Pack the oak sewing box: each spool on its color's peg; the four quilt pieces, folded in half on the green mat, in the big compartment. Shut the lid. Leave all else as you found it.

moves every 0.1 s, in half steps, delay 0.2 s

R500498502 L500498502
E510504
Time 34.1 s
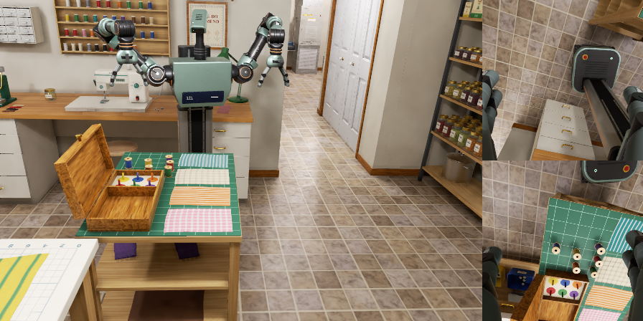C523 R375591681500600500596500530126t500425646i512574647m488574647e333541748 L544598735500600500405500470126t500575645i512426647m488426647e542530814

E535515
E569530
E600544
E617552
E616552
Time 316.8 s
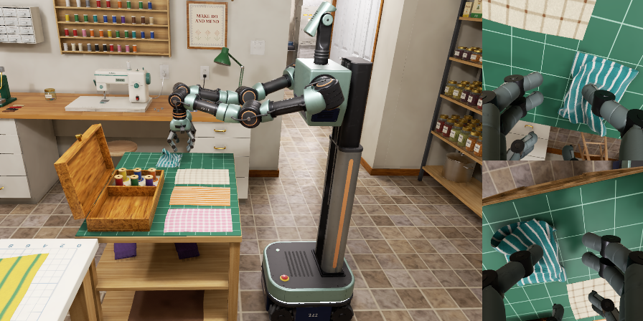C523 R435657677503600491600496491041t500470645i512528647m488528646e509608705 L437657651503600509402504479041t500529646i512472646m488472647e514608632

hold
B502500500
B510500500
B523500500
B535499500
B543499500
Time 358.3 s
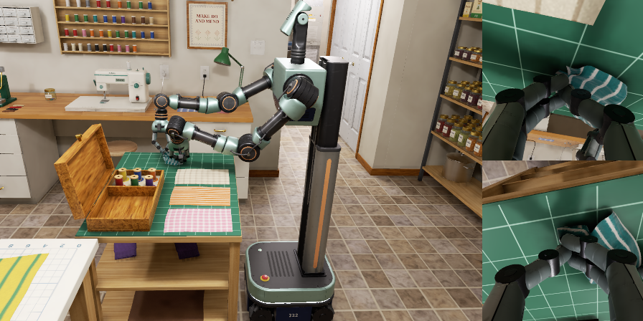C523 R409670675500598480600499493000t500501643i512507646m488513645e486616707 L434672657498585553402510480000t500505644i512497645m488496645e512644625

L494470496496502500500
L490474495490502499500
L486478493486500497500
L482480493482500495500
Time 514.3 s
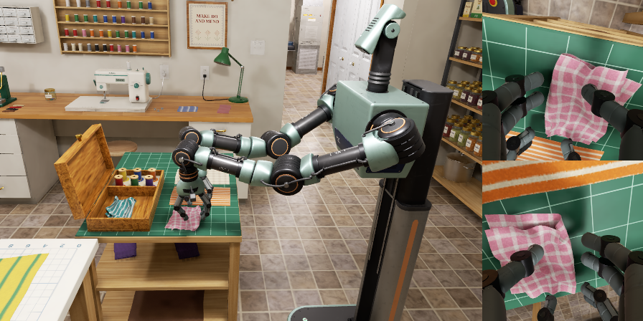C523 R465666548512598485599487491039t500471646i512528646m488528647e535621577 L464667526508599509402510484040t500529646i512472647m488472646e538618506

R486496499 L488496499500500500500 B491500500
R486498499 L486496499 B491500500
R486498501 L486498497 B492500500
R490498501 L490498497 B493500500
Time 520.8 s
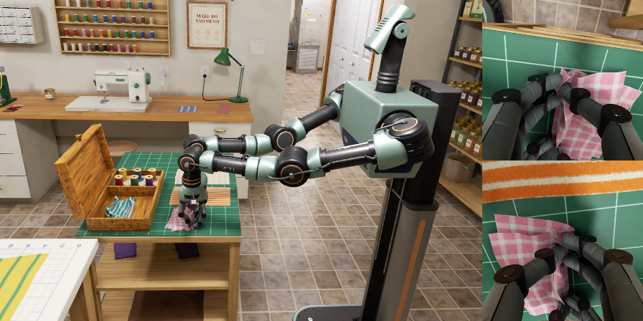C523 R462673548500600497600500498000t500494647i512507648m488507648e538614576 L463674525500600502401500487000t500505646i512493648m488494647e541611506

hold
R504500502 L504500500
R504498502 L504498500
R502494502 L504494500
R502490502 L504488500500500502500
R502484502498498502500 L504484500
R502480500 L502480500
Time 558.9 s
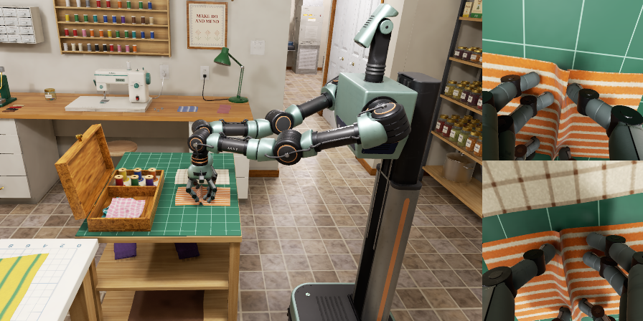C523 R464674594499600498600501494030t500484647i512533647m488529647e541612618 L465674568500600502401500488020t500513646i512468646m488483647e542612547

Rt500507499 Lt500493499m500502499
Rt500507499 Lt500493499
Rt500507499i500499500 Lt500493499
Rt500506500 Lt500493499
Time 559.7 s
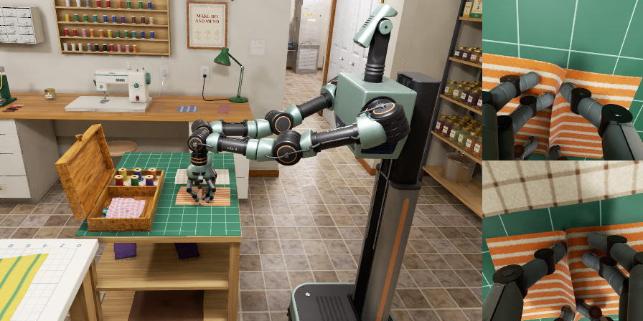C523 R464674594499600498600501494020t500495646i512534647m488528647e541613618 L464674568499600502401499488013t500506646i512468646m488484646e543612547

Ri500490499
Rt500506497i500491499m500494499
Ri500491499 Lt500493496i500506499m500508497
hold
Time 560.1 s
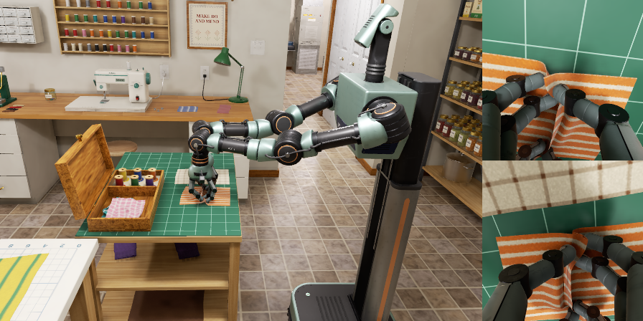C523 R465674594500600498600499494001t500506640i512529645m488518645e541613618 L466674568500600502401500488000t500498643i512475645m488488645e543612547

Rm500496499 Lt500492496m500509497
Rt500503499
Ri500491499m500495499
hold
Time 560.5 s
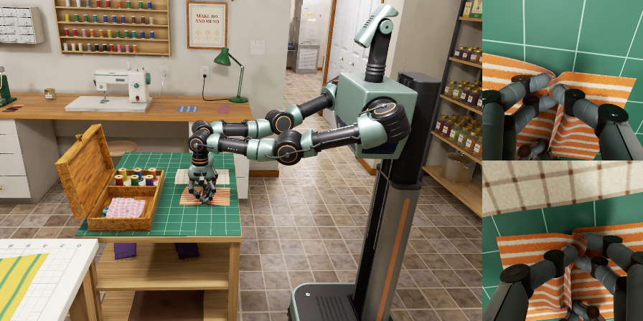C523 R465674594501600499600499494000t500507641i512529645m488518645e541612618 L466674568500600502401500488000t500498642i512480644m488487645e542612547

Rt500504498i500490499 L502506498i500502500
R500504502 L504506498
Rm500494498 L506504498m500510497
R502502502i500492499 L506502498498500500500
R502500502m500493498 L506502498
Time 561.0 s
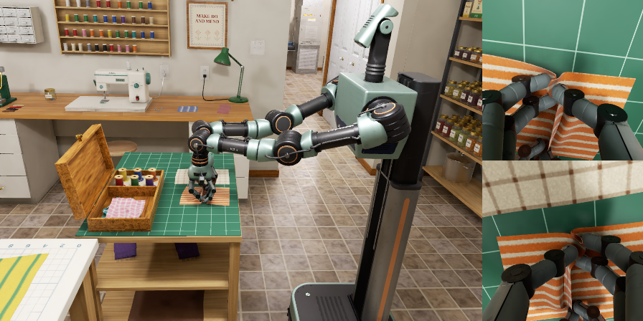C523 R465674594501600498600499494000t500507641i512526645m488518645e541613618 L466674568500600502401500488000t500497643i512480645m488487645e543612547

hold
R504498500 L508502496
Ri500497499m500492498
L506502498
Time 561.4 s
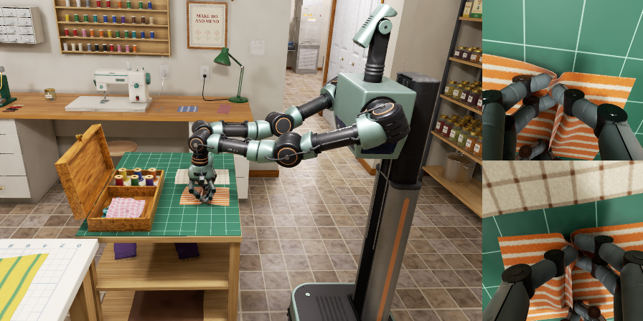C523 R465675594500600498600499494000t500507641i512520645m488519645e541614618 L466674568500600502401500488000t500497643i512480645m488487645e543614547

Lm500510497
hold
Lt500492496
L506500498
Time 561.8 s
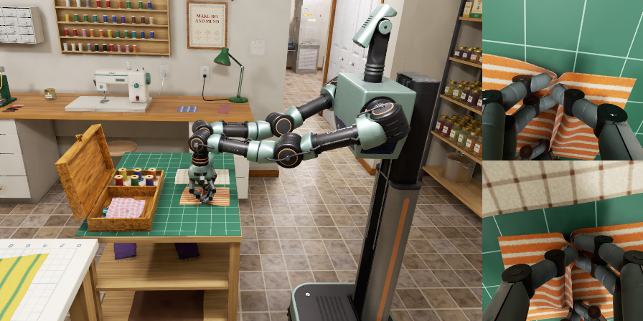C523 R465674594500600498600500494000t500507641i512520645m488518646e542615617 L466674568500600502401500488000t500498643i512480645m488487646e544614547

R504494500 L504496498
R504488500 L504490498500500502500
R502484502500498502500 L504484498i500502500
R502480502 L504480500m500511497
R504478500 L502478500t500492496
R504476500 L502474500500500502500
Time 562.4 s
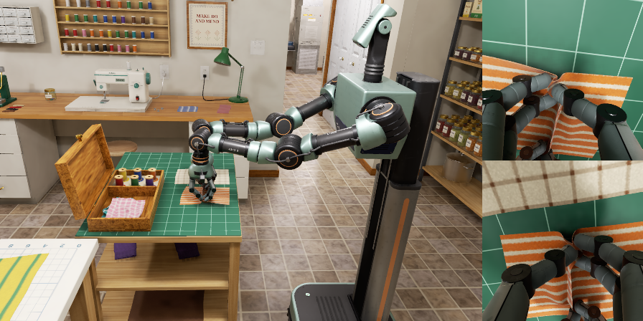C523 R465673594500600498600500495000t500507641i512520645m488518646e542615617 L466673567499600502401499488000t500497643i512481645m488487646e545616548

R502476500500500502500 L502476498i500502499m500511496
R502478500 L504480498t500491495
R502482500 L502482498m500512496
R502486500 L502486500
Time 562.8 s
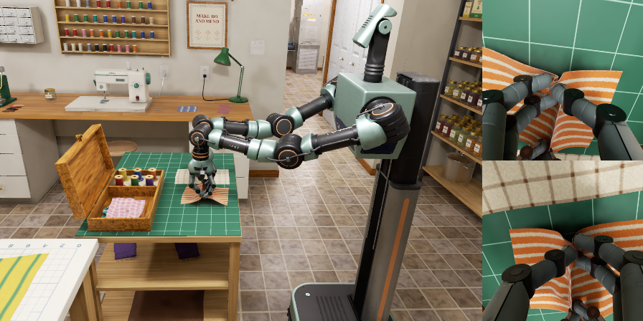C523 R465668594499600498600501495000t500507641i512520645m488518646e542615617 L466668568498600502401499488000t500497643i512481645m488487646e545615548

R502490502 L502490500
R504494502
hold
R504498500
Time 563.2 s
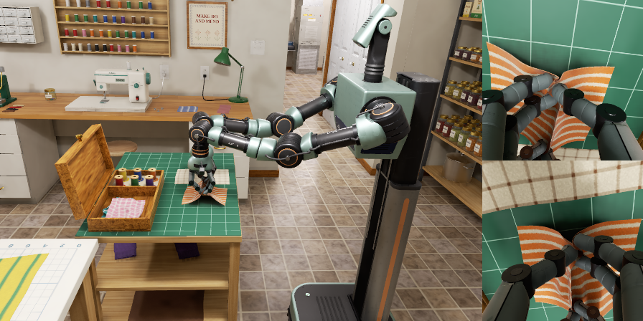C523 R464666594499600498600501495000t500507641i512520645m488518646e542614617 L465666568498600502401499488000t500497643i512482644m488488647e544614548

hold
hold
R504494500 L504494498500500502500
R504490500 L506490498
R506482500 L506482500
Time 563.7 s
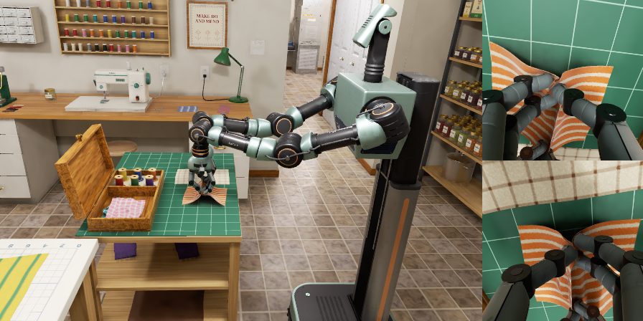C523 R464666594499600498600501495000t500507641i512520645m488518646e542614617 L465666568498600502401499488000t500497643i512482644m488488647e544614548

R506474502498500502500 L506476500
R506470502 L504468500
R504468502 L504468500502500502500
R502466500500500502500 L502466500
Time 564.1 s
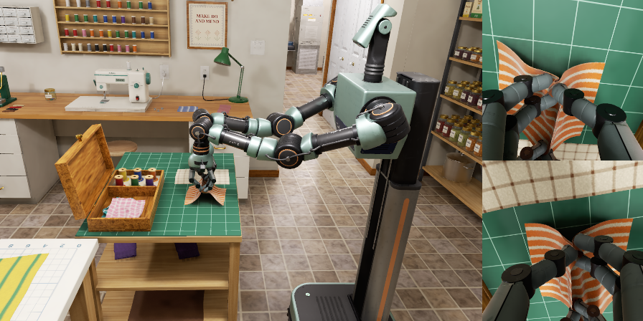C523 R465662594498600498600502495000t500507641i512520645m488518646e542615616 L466662568497600502401498488000t500497643i512482644m488488647e545615549

R500468500 L500468498
R496468500498500502500 L496468498500500502500
R492468502498500504500 L492470498502500504500
R488472502498500508500 L488472500502500508500
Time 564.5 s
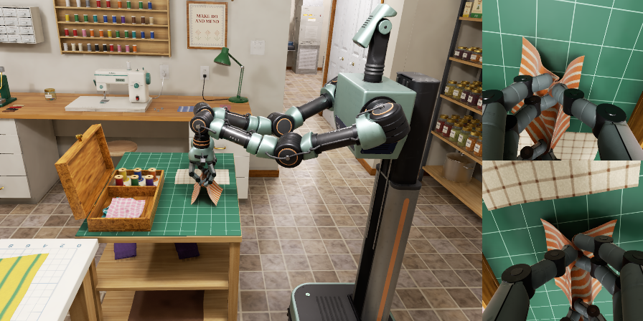C523 R465656594497600497600503495000t500507641i512520645m488518646e542614616 L466656568496600503401497488000t500497643i512482644m488488647e544614549

R484472500498500510500 L484472500502500510500
R482476499496500510500 L482474499502500510500
R480478501496500512500 L478478497504500512500
R476482501496500512500 L476482497504500512500
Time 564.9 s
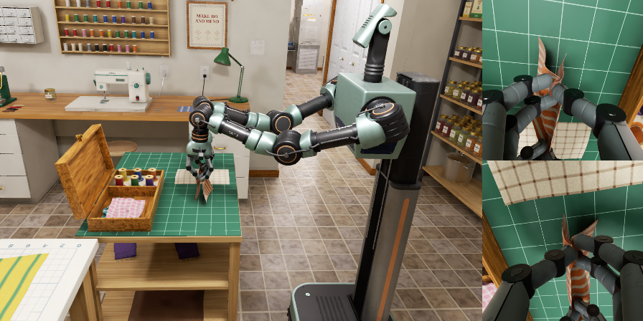C523 R461650594492600495600507495000t500507641i512520645m488518646e541612617 L462650568492600504401492488000t500497643i512482644m488488647e543612549

R474486499498500512500 L476486497502502512500
R474490499498500512500 L474490499502502512500
R474492499496500514500 L474494499504500514500
R474496501496498514500 L474494499504500514500
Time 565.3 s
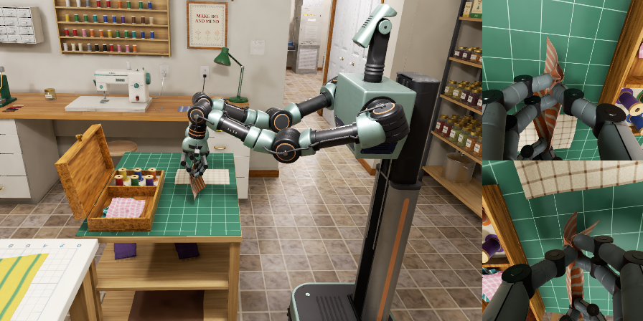C523 R455647593484598493599515495000t500507641i512520645m488518646e540609618 L457647567483598506402484488000t500497643i512482644m488488647e542610548

R476502501496498514500 L476500497504502514500
R474504499496500514500 L474502497504502514500
R474506499496500514500 L474506497504500514500
R476504499498498512500 L476504497502500512500
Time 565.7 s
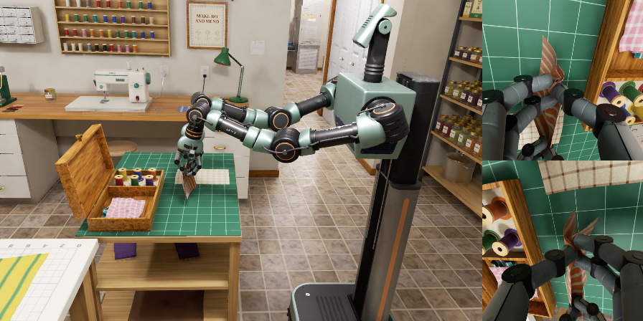C523 R449646593475596490597525495000t500507641i512520645m488518646e539609619 L450646567474596508404475488000t500497643i512482644m488488647e541609546

R482504499498498510500 L482506497502500510500
R488502500498500508500 L488502500502500508500
R494502502498500506500 L494502500502502506500
hold
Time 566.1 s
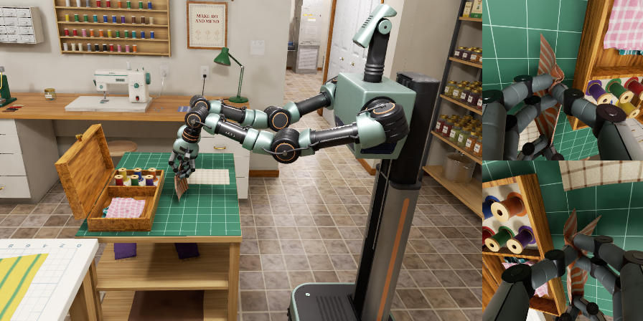C523 R443648593467594487594532495000t500507641i512520645m488518646e539609620 L444648567466593510406467488000t500497643i512482644m488488647e541609545

R502498500
R504500500 L504500500
R506502500 L506504500500498498500
R510510500500500498500 L508510500
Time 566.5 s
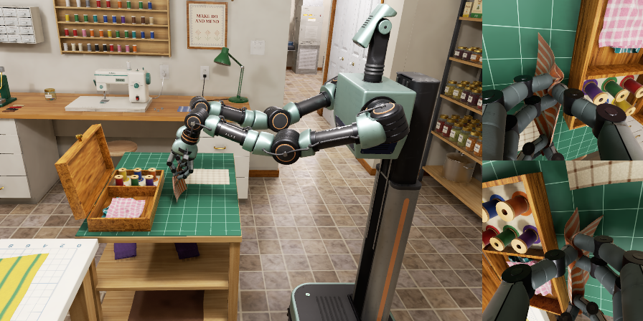C523 R442648593465593486594535495000t500507641i512520645m488518646e539609620 L443648567464593511407465489000t500497643i512482644m488488647e541610545

R512514500502500496500 L512514500498500496500
R514520500502500494500 L514520500498500496500
R514520500502500494500 L516520500498500494500
R516522500500502494500 L516522500498500494500
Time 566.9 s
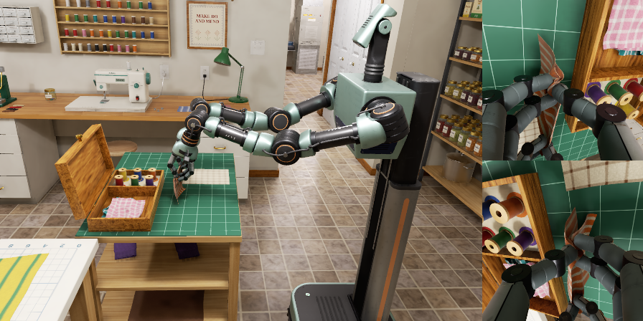C523 R443650593466593487594533495000t500507641i512520645m488518646e539610620 L444651567465593511406467488000t500497643i512482644m488488647e541611545

R518522501500502494500 L516522500498500494500
R518522501502500494500 L518524501498500494500
R518520501502500492500 L518520499498500492500
R520520501502500492500 L520520499498500492500
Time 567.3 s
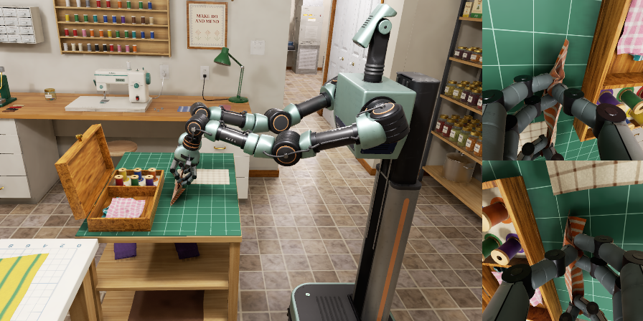C523 R445656593470595488595529494000t500507641i512520645m488518646e540612620 L446656567469595509405470488000t500497643i512482644m488488647e542612545

R520518503502500492500 L520518499498498492500
R522520501504500492500 L522520501498498492500
R522518501504500492500 L522518501498500492500
R522518501502500492500 L522518501498500492500
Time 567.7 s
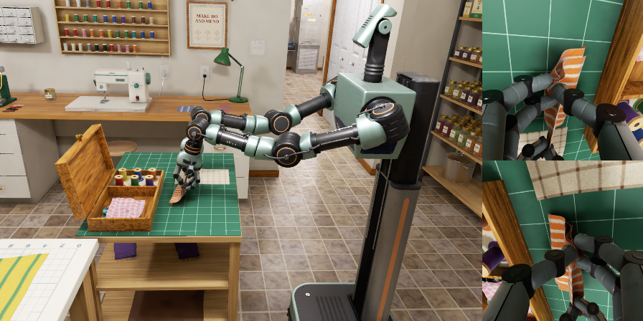C523 R449661593476596490597524495000t500507641i512520645m488518646e540612619 L450661567475596508404476488000t500497643i512482644m488488647e543613546

R522516501502502492500 L522518501498500492500
R524516503502502490500 L524516501498500490500
R524516501504500490500 L524516501496500490500
R524516503504500490500 L524514501496498490500
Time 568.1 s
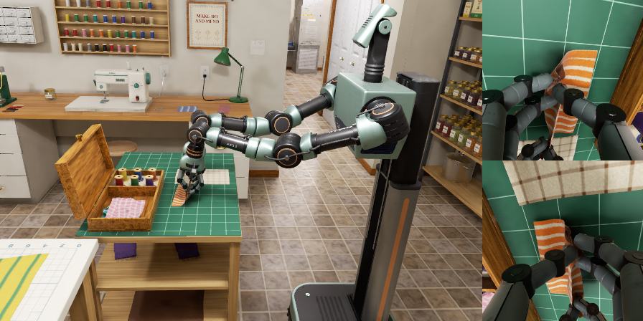C523 R453665593482598492598518495000t500507641i512520645m488518646e541613619 L454665567481598507402482488000t500497643i512482644m488488647e543614546

R526514501504500490500 L526516501496498490500
R526514501502500490500 L526514501498500492500
R526514501502500492500 L526514501498500492500
R526514503504500492500 L526512501498500490500
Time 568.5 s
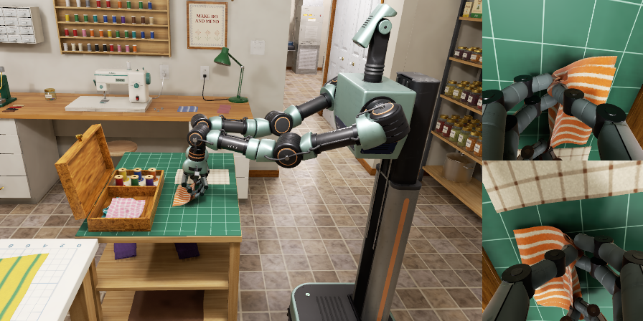C523 R457669593489599495599511495000t500507641i512520644m488518646e541613618 L458669567488599504401489488000t500497643i512482644m488488647e543614547

R526514501504500490500 L526514501496500490500
R524510501502500490500 L524512501498500492500
R522508503502500492500 L522510501498500492500
R516506502 L516506500498500494500
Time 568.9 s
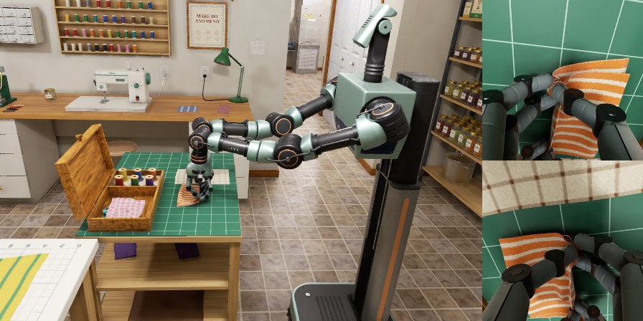C523 R462672594496600497600504495000t500507641i512520644m488518646e542614618 L463672567495600503401495488000t500497643i512482644m488488647e544615547

R512502500500500498500 L512502498498500496500
R508500500500500498500
hold
hold
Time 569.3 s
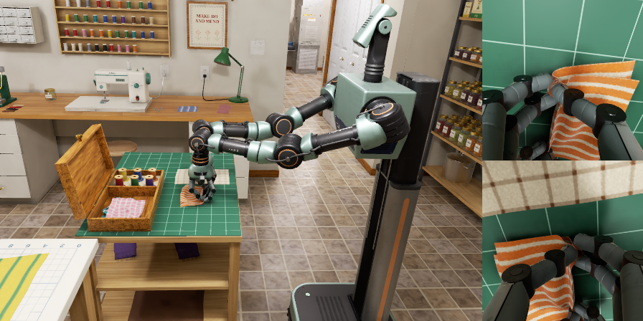C523 R465674594500600498600500495000t500507641i512520644m488518646e542615617 L466674568499600501401499488000t500497643i512482644m488488647e544615548

hold
Rt500503498i500497500m500493498 Lt500493496i500502500m500511496
Rt500493501i500498500m500496499 Lt500503499i500501501m500504498
R506496502t500479504i500500502m500500501 L506500500t500517501i500499501m500496499
Rt500477504i500501502m500503501 Lt500522502i500499501m500492500
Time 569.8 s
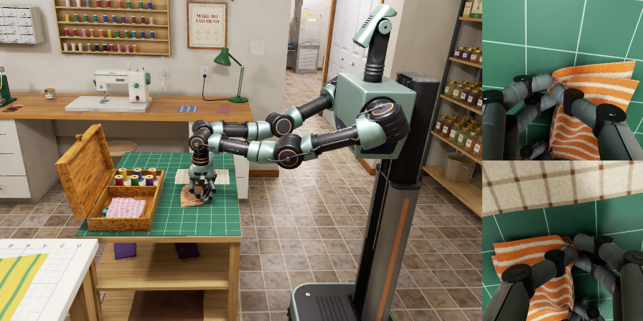C523 R465674594500600498600500495000t500507641i512520645m488518646e542615618 L466674568499600501401500488000t500497643i512481645m488488647e544615548

R504498500t500479503 Lt500522502m500491500
Lt500517502i500499501m500494501
Lt500513501
Rt500496500
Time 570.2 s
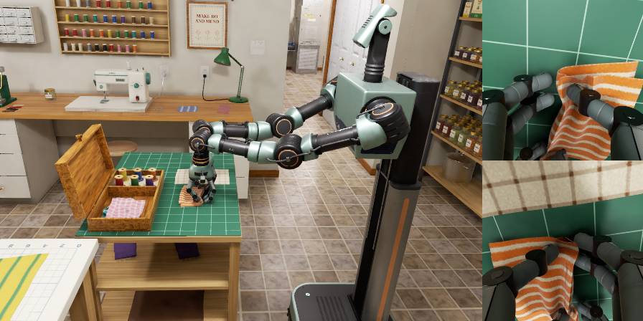C523 R465674594500600498600500495017t500485645i512520647m488519646e542615617 L466674568500600501401500488018t500516644i512481646m488482646e544615548

R504498500t500497500 L504498498
R506498500 L506498498t500502501
R508496500 L508498498t500500501
R510496500t500499501 L510496500t500498501
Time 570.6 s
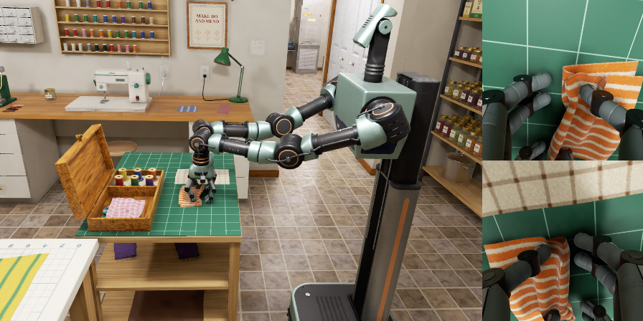C523 R465674594500600498600500495024t500479645i512520647m488520646e542615617 L466674568500600501401500488031t500527645i512480646m488480647e545615548

R510496500t500500501 L510496500t500496500
R510494500t500501500 L510496500t500495500
L508496498t500495500
R506498500
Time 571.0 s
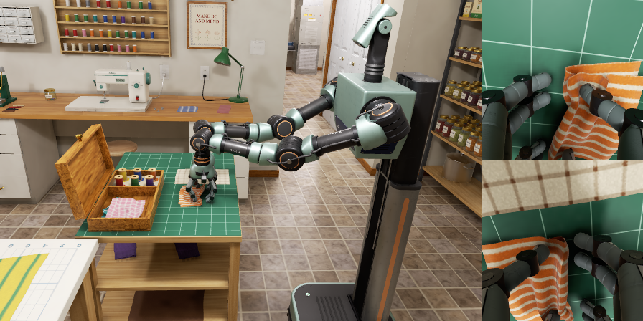C523 R466674594500600498600500495026t500477646i512520647m488520646e543617617 L467674568500600501401500488030t500526646i512480646m488480647e546618548

R506498500t500501500 L504496500t500498499
hold
hold
hold
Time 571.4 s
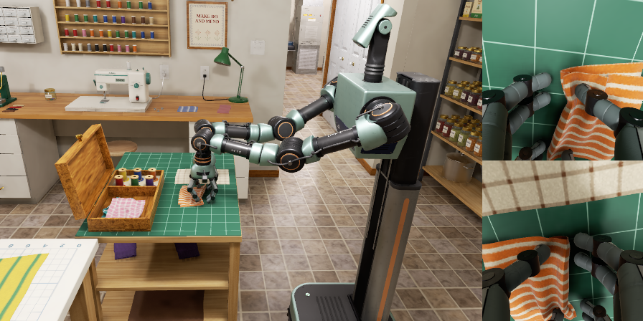C523 R467674594500600498600500495025t500478645i512520647m488520646e544618617 L468674568500600501401500488025t500522646i512480646m488480647e546619548

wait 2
R502494500 L504496498
R502492500 L502492498
R502488502 L502488500
R500484502 L500484500502500500500
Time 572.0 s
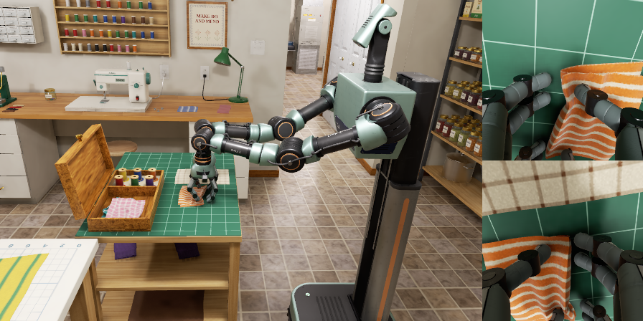C523 R467673594500600498600500495024t500479646i512520647m488520646e544618617 L468673568500600501401500488024t500521645i512480646m488480647e546619549

R498482502498500500500 L500482500
R500484500 L498484498
R500486500 L500488500
L502490500
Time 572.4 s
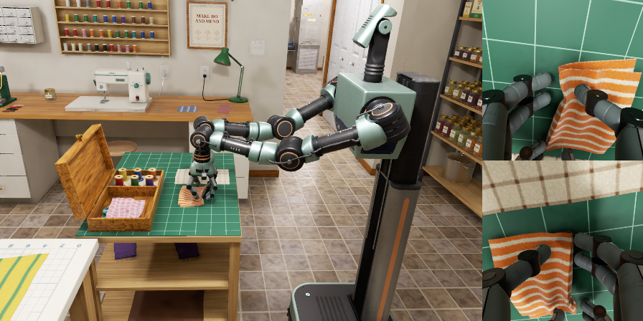C523 R466670594500600497600499495024t500479646i512520647m488520646e543617617 L467670568500600502401500488024t500521645i512480646m488480647e546617548

R502494500
hold
hold
hold
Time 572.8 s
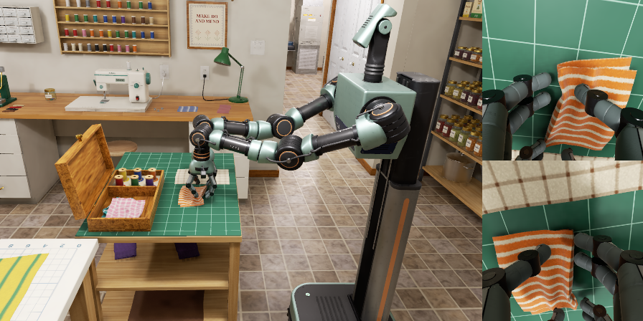C523 R466669594500600497600500495024t500479646i512520647m488520646e543616617 L467669568500600502401500488024t500521645i512480646m488480647e545617548

R506498500t500496500i500504500m500504500 Lt500504500i500496500m500496500
R508500500500502500500
R512500498500504502500 L504500500m500497500
R514500498502504502500 L504502500
R514504498502504500500 L504504500
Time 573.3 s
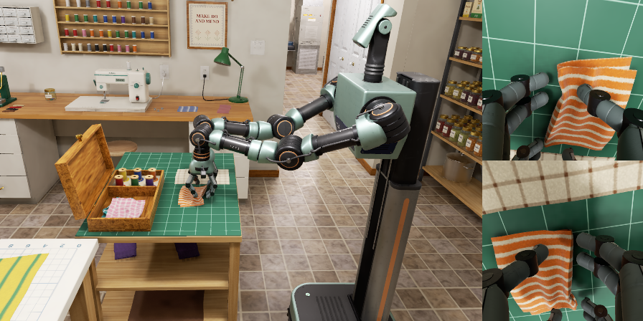C523 R466669594500600497600500494030t500476646i512523647m488523647e543617617 L467669568500600502401500488031t500524645i512477647m488477647e545617548

R512506498502506500500 L504504500
R510510498 L504508500
R506512500 L504512500
R502510500 L504512498
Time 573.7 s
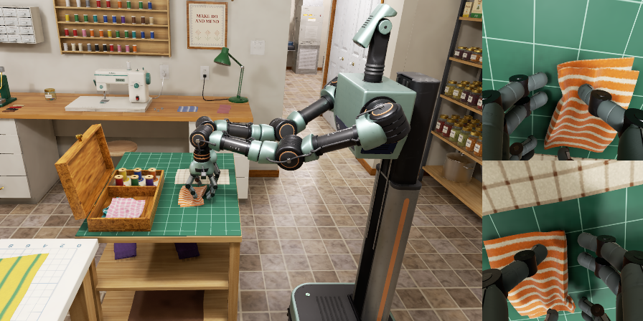C523 R469671593500600498600500490032t500475646i512524647m488524647e545620616 L467670568500600502401500488032t500525645i512476647m488476647e545617548

R502510502 L504510498
R502506502 L504506500
R502504502 L504504500
R502500500
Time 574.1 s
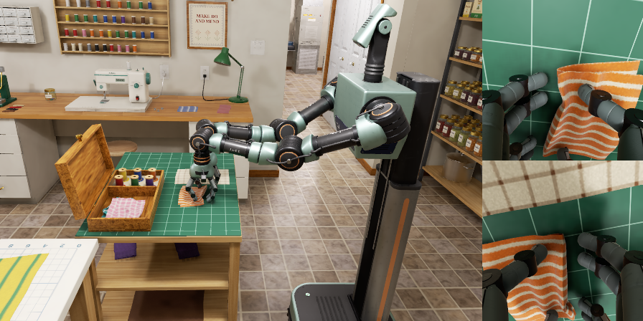C523 R469673593500600499600500490032t500475646i512524647m488524647e546620616 L467673568500600502401500488032t500525645i512476647m488476647e545617548

hold
hold
R500498500t500503500i500497500m500498500 L500496500t500498500i500502500m500503500
R498498500t500505500i500495500m500495500 L498496500t500496500i500505500m500505500
R496496500t500505500i500495500 L496496500t500496500m500505500
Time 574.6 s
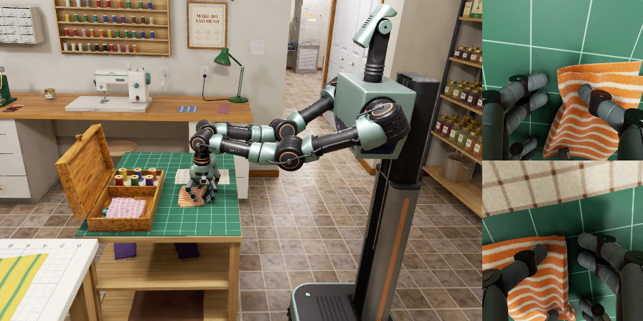C523 R468674593500600499600500490032t500475646i512524647m488524647e546620616 L467674568500600502401500488032t500525645i512476647m488476647e545617548

R498498500t500505500i500495500m500495500 L496498498t500496500i500505500m500505500
R498498500t500505500i500495500m500495500 L498498498t500496500i500505500m500506500
R496496500t500505500i500495500m500495500 L498498498t500496500i500505500m500505500
R496498500t500505500i500494500m500495500 L498496500t500496500i500505500m500506500
